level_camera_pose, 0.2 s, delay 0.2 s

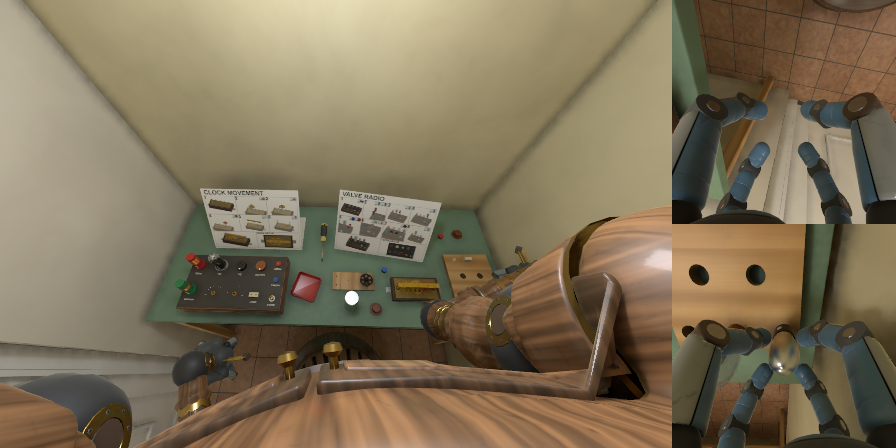R 678 901 267, 0 100 0, 71 0 -70, 48, tips 0 -34 179, 34 0 179, 0 34 179, -33 0 179. L -419 956 36, -18 98 12, 78 22 -59, 59, tips 0 40 179, 39 0 179, 0 -39 179, -39 0 179. Base. Camera 991, 0 84 54, 100 0 0
R670725317500600500571500430048t500500500i500500500m500500500r500500500 L395739259482598512578522441059t500500500i500500500m500500500r500500500 B500500500

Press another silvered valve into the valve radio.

R670725317500600500571500430034t500507500i493500500m500492500r508500500 L395739259482598512578522441060
